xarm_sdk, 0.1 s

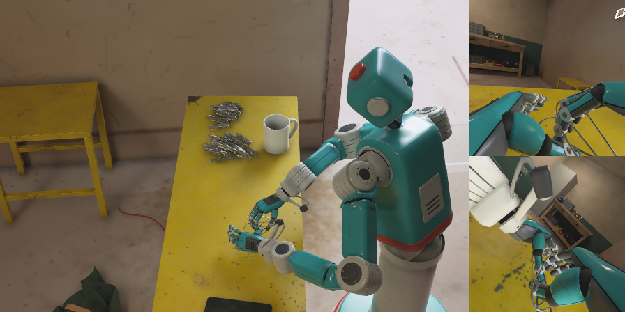R 277 273 565, -5 36 -93, 39 87 31, 22, tips 12 19 82, 13 48 83, 3 52 83, -8 52 81, -17 53 72. L 306 307 561, 75 -53 -38, -62 -77 -14, 63, tips 12 7 81, 14 -70 82, 3 -70 83, -8 -71 80, -19 -68 68. Camera -598 1127 1857, 57 -50 -65, -67 -74 -2
right.set_servo_cartesian([276.7, 273.0, 564.8, 161.6, -10.7, 159.4])
right.set_gripper_position(288)
right.move_thumb(12.3, 18.7, 81.8)
right.move_index(13.3, 48.1, 82.7)
right.move_middle(3.2, 52.1, 82.7)
right.move_ring(-8.1, 51.6, 80.5)
right.move_little(-16.8, 53.2, 72.3)
left.set_servo_cartesian([305.6, 306.9, 561.2, -159.7, -65.8, -57.2])
left.set_gripper_position(850)
left.move_thumb(12.4, 7.4, 81.1)
left.move_index(13.8, -69.7, 82.0)
left.move_middle(2.6, -69.9, 82.6)
left.move_ring(-8.2, -70.5, 80.2)
left.move_little(-18.6, -68.3, 67.8)

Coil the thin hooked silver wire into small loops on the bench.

right.set_servo_cartesian([276.1, 271.5, 568.5, 160.8, -10.7, 159.3])
right.set_gripper_position(188)
right.move_thumb(10.3, 18.7, 80.8)
right.move_index(13.3, 43.1, 81.7)
right.move_middle(3.2, 45.1, 81.6)
right.move_ring(-8.1, 40.4, 80.3)
right.move_little(-17.8, 42.1, 72.5)
left.set_servo_cartesian([303.8, 309.4, 558.9, -159.5, -65.8, -57.7])
left.move_thumb(7.2, 7.0, 80.6)
left.move_index(13.6, -69.1, 81.9)
left.move_middle(2.8, -69.5, 82.3)
left.move_ring(-8.1, -70.6, 80.1)
left.move_little(-18.1, -68.7, 67.1)
